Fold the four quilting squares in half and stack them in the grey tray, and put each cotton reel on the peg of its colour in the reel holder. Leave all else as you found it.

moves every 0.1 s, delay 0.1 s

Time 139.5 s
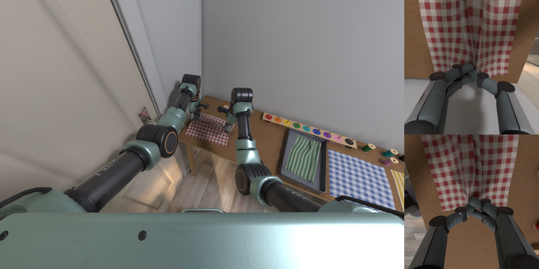C557 R533650359492600505540498592000t500495643i512505644m488506644e542616279 L488651377502600500460501408000t500505642i512495644m488495644e465588300 E500556

R500498499
Lm500513494
hold
hold
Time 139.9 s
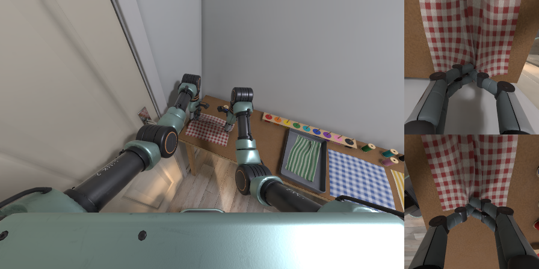C557 R533650359492600505540498592000t500495643i512505644m488506644e542616279 L488650377502600500460501408000t500505642i512495644m488495644e465588300 E500556

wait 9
R499497499 L500497498
R499491499e500491501 L500490498e499488502
R500482499e500482501 L499482498i500513494e499479502
R500478499e501478501 L499478498e499475502
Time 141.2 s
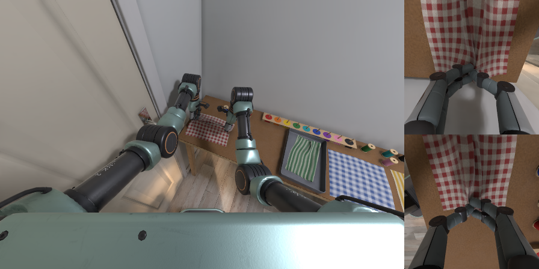C557 R533650359492600505540498592000t500495643i512505644m488506644e542614279 L488650377502600500460501408000t500505642i512495644m488495644e466587300 E500556

R500479498e501479501 L499480498e499476502
R500485499e501484501 L500484498e499481502
R500493499
hold
